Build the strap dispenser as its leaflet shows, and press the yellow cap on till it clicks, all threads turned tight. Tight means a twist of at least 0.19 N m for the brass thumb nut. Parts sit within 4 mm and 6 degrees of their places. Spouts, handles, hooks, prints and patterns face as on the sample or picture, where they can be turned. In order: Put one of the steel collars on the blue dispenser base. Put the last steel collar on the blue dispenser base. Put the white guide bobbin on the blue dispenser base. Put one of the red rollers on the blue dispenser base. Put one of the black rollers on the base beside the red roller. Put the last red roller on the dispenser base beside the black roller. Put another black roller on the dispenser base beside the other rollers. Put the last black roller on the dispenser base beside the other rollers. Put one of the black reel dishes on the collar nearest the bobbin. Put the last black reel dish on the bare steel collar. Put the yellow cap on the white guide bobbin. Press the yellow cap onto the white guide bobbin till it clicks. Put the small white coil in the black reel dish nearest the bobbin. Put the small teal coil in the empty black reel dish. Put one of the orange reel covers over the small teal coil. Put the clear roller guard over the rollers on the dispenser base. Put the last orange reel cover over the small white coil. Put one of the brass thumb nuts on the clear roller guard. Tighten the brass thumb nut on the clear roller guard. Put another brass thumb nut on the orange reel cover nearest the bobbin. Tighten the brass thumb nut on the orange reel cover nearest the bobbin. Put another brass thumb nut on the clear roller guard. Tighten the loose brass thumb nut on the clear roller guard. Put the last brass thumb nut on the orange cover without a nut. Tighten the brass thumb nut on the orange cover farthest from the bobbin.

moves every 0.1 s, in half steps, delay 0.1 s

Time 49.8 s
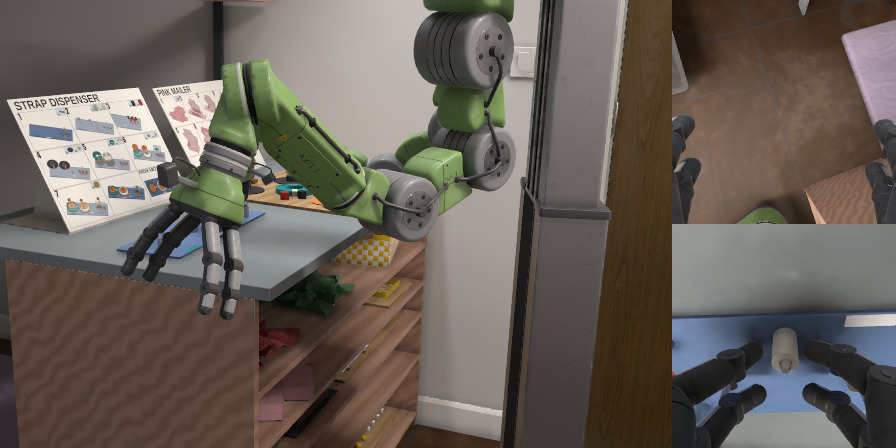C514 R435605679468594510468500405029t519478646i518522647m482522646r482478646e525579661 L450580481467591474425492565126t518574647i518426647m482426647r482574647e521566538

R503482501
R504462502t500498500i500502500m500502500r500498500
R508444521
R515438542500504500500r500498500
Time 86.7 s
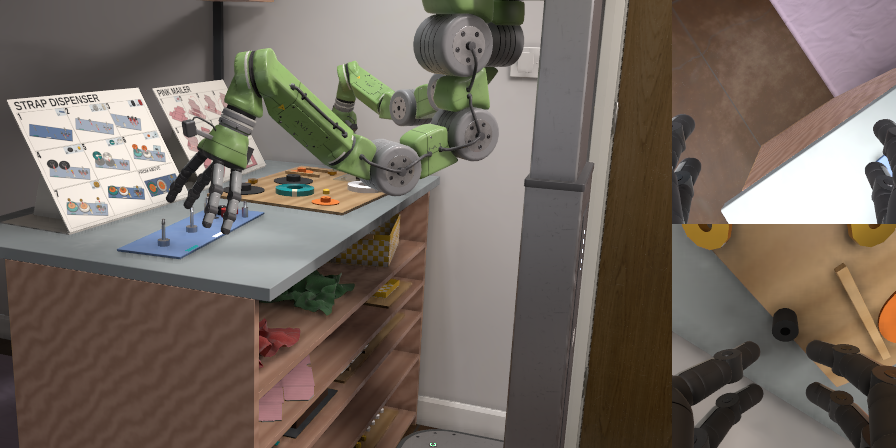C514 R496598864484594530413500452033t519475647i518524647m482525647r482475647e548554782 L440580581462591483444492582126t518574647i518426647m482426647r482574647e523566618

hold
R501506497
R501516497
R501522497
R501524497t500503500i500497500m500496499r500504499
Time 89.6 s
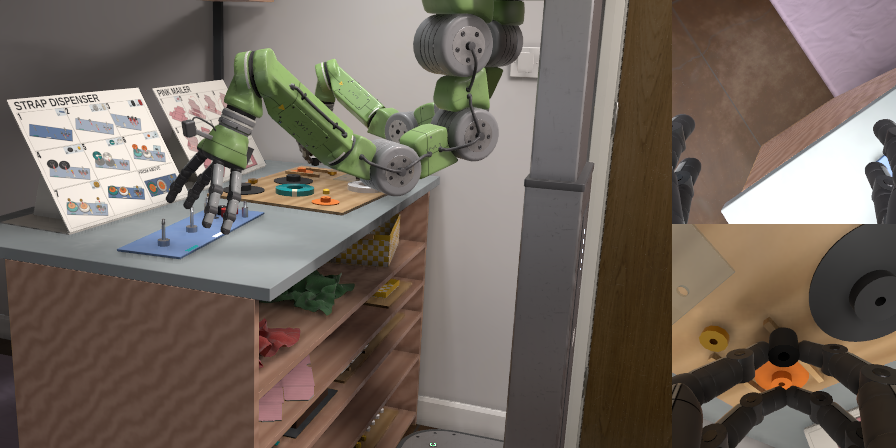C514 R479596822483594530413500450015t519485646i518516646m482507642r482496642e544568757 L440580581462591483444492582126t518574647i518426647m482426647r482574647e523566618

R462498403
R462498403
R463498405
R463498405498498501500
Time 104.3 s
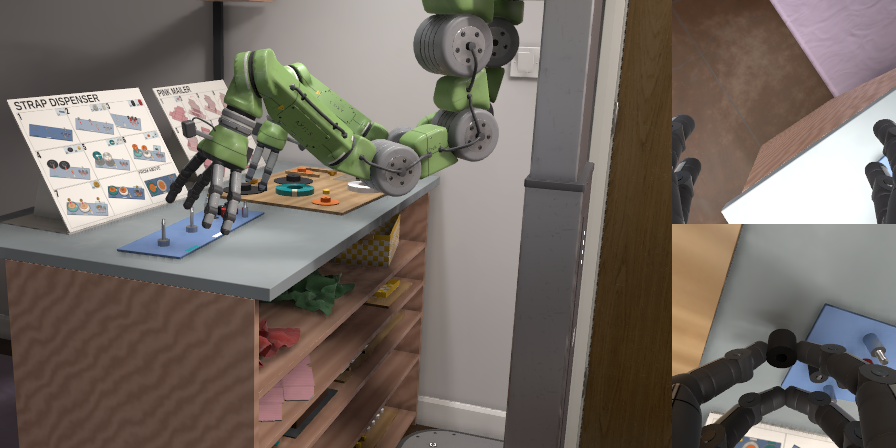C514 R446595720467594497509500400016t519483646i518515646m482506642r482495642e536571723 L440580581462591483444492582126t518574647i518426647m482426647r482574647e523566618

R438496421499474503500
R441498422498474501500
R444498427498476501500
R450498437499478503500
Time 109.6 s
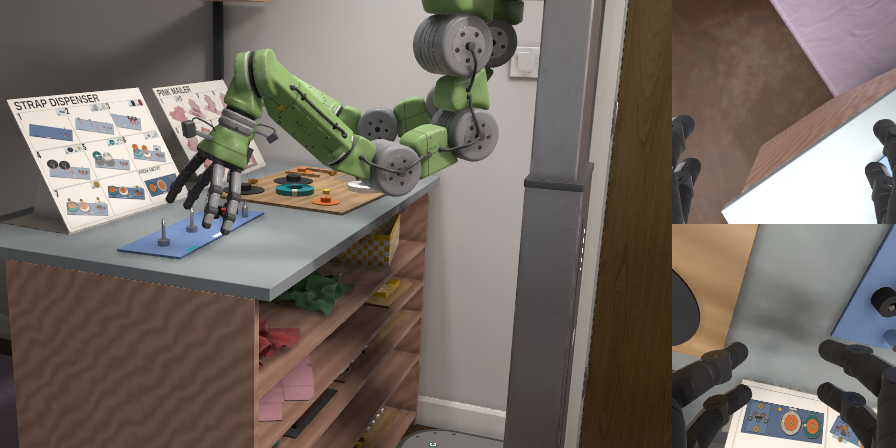C514 R430593745466594502492500400051t518466646i518534647m482534647r482466646e524561734 L440580581462591483444492582126t518574647i518426647m482426647r482574647e523566618

R511502602500528500500
R510500598500526500500
R510504586500524500500
R507510571501520502500
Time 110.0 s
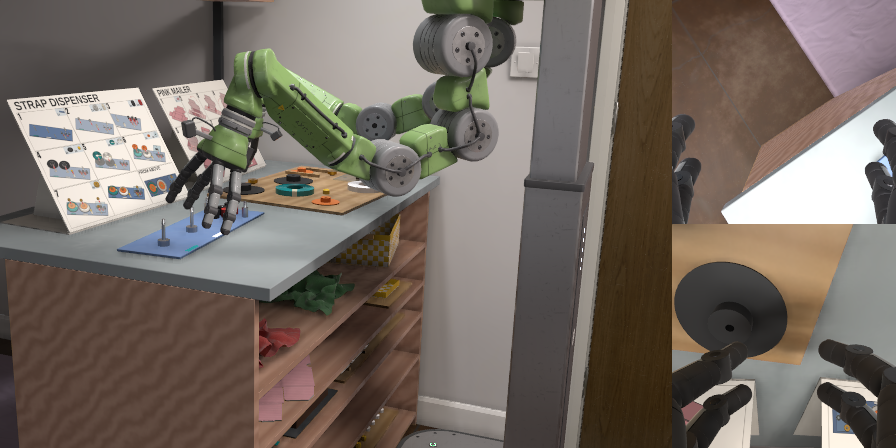C514 R432594767467594509472499404051t518466646i518534647m482534647r482466646e524559742 L440580581462591483444492582126t518574647i518426647m482426647r482574647e523566618

R507516548503512501500
R506520520
R503516505500502500500
R502508499
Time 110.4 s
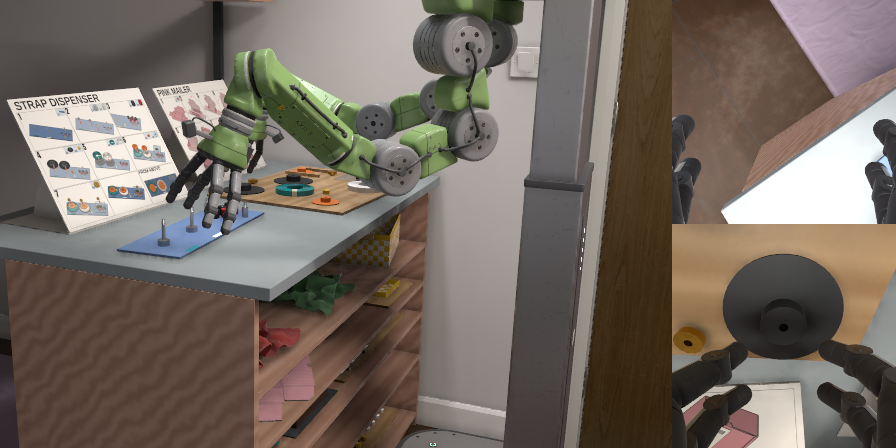C514 R433598776468594512465500406051t518466646i518534647m482534647r482466646e524560744 L440580581462591483444492582126t518574647i518426647m482426647r482574647e523566618

hold
hold
hold
Re504488500
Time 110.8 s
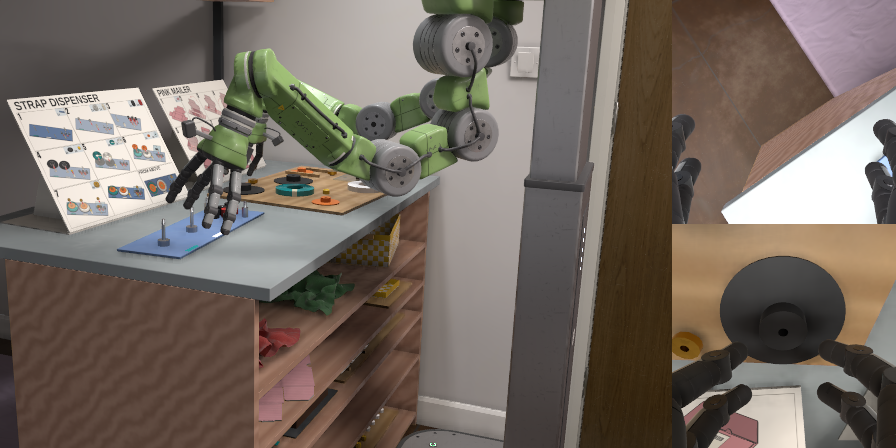C514 R433598775468594512465500406051t518466646i518534647m482534647r482466646e524560744 L440580581462591483444492582126t518574647i518426647m482426647r482574647e523566618

hold
hold
R503508501
R503518501
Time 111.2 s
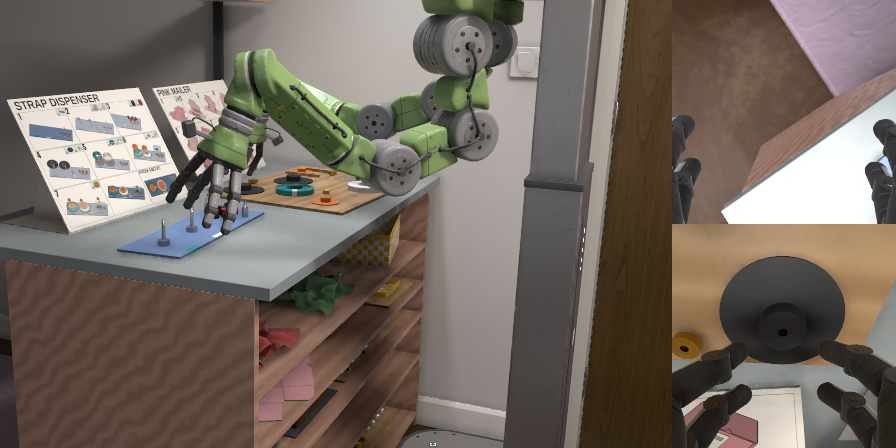C514 R433598775468594512465500406051t518466646i518534647m482534647r482466646e524559744 L440580581462591483444492582126t518574647i518426647m482426647r482574647e523566618

R503524501
R503524501t500503500i500497500m500497500r500503500
R503520501t500505500i500495500m500495500r500505500
R503514501i500495500m500495500
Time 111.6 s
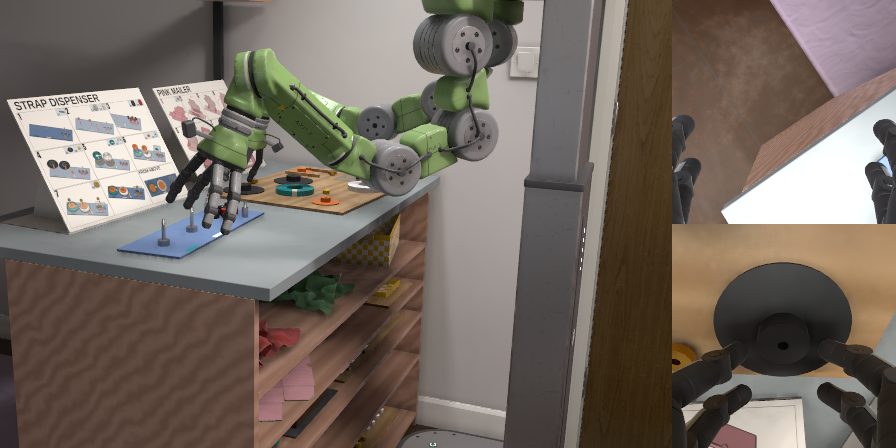C514 R433604775468594512465500406049t518468646i518532647m482533647r482467646e525561744 L440580581462591483444492582126t518574647i518426647m482426647r482574647e523566618

R503506501t500505500i500495500m500495500r500505500
Rt500505500i500495500m500495500r500505500
Rm500496500r500505500
Rt500499500i500499500m500495500r500505500
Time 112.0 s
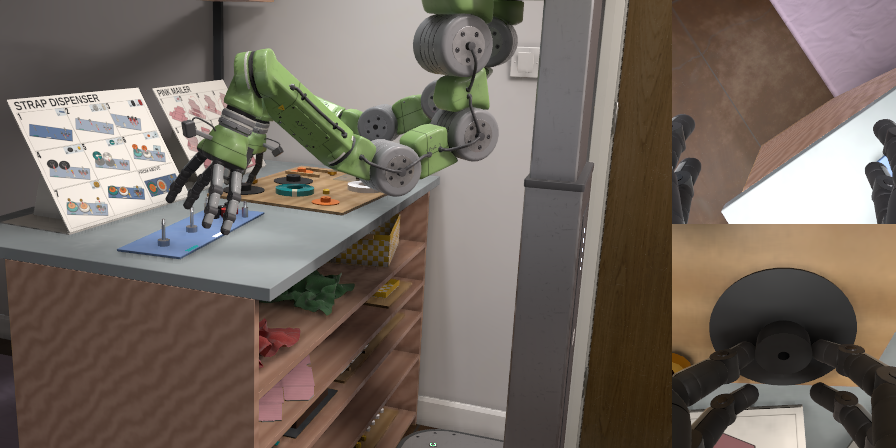C514 R433605775468594512465500406038t518473647i518527647m482526647r482473646e525561744 L440580581462591483444492582126t518574647i518426647m482426647r482574647e523566618

Rt500499500m500495500r500505500
Rm500495500r500505500
Rm500495500r500505500
Rm500495500r500505500
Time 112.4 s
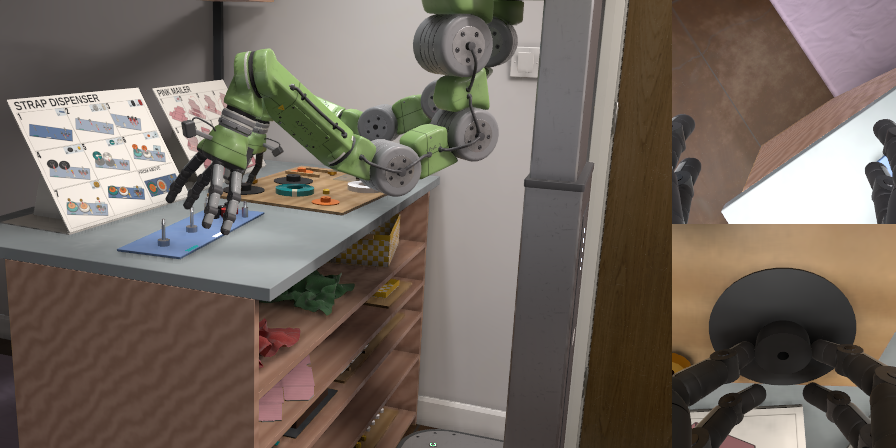C514 R433605775468594512465500406039t518472647i518527647m482521647r482479646e525561744 L440580581462591483444492582126t518574647i518426647m482426647r482574647e523566618

Rm500495500r500505500
Rm500495500r500505500
Rm500495500r500505500
Rm500495500r500505500
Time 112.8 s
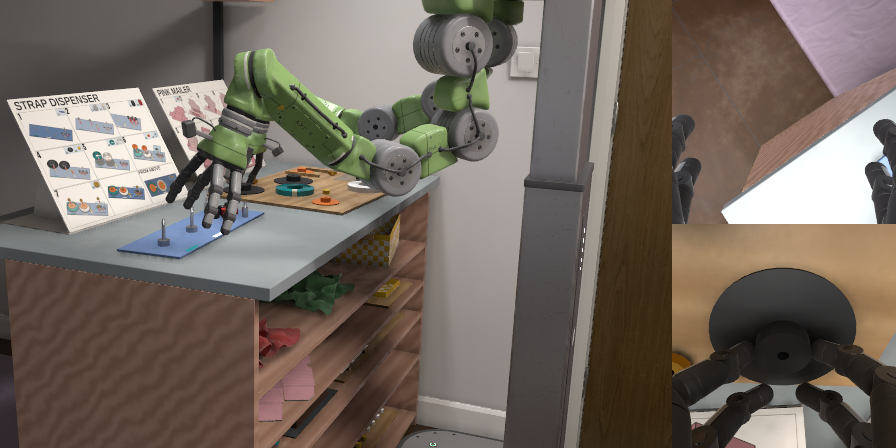C514 R433605775468594512465500406039t518472647i518527647m482515647r482485646e525561744 L440580581462591483444492582126t518574647i518426647m482426647r482574647e523566618

Rm500495500r500505500
Rm500495500r500505500
Rm500495500r500505500
Rm500495500r500505500
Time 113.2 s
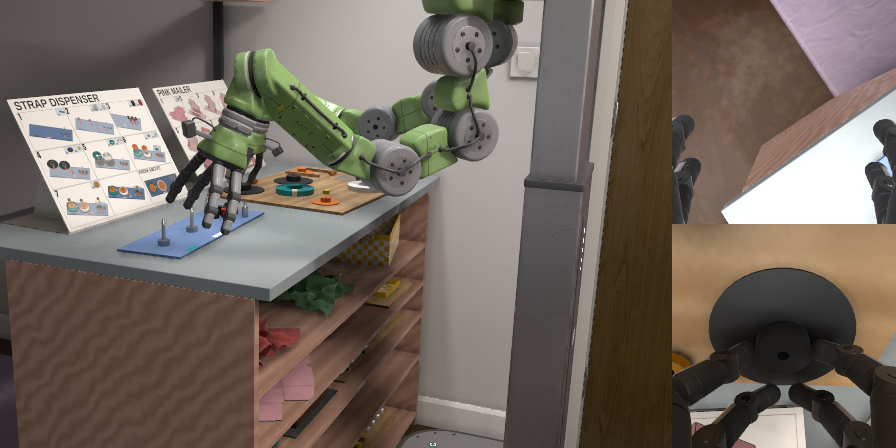C514 R433605775468594512465500406039t518472647i518527647m482509647r482491647e525561744 L440580581462591483444492582126t518574647i518426647m482426647r482574647e523566618

Rt500501500i500498500m500499500r500501500
Rt500508498i500489497m500492496r500508496
Rt500514496i500480494m500484491r500516491
Rt500515495i500479493m500482490r500518490
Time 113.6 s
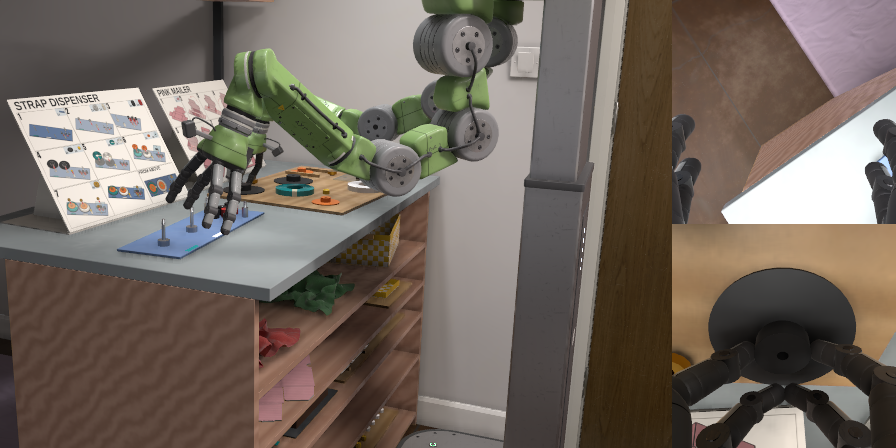C514 R433605775468594512465500406035t518474646i518525647m482506646r482494646e525561744 L440580581462591483444492582126t518574647i518426647m482426647r482574647e523566618

Rt500515495i500478492m500481490r500518490
hold
Rt500515495i500478492r500519490
Ri500477492m500481490
Rt500516495
Rm500480490r500520490
R503490501i500476491m500480489r500520489
